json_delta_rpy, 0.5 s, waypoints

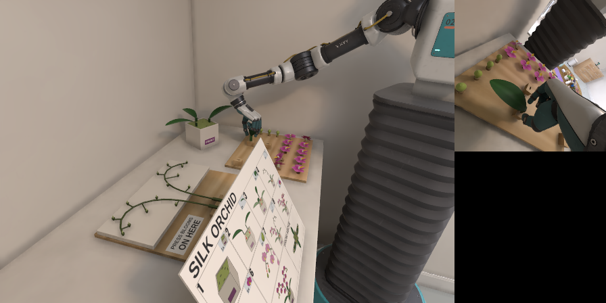R 227 -575 870, 5 3 -100, -49 87 1, 13, tips 15 27 124, 15 67 126, 6 44 74, -10 40 66, -21 39 59. Base. Camera 1012 159 1333, -58 -67 -46, -76 65 2

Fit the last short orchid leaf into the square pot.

{"arm": {"position": {"x": 0.9, "y": 0.2, "z": -10.2}, "rotation": {"roll": 0.1, "pitch": 0.2, "yaw": 0.0}, "thumb": {"thumb_x": -0.1, "thumb_y": 0.1, "thumb_z": 0.0}, "index": {"index_x": -0.2, "index_y": -1.0, "index_z": -0.1}, "middle": {"middle_x": -0.1, "middle_y": -0.6, "middle_z": -0.3}, "ring": {"ring_x": 0.0, "ring_y": 0.1, "ring_z": 0.2}, "little": {"little_x": -0.5, "little_y": 0.5, "little_z": -0.5}}, "base": {"forward": 0.0, "left": -0.1, "turn_left": 0.0}}
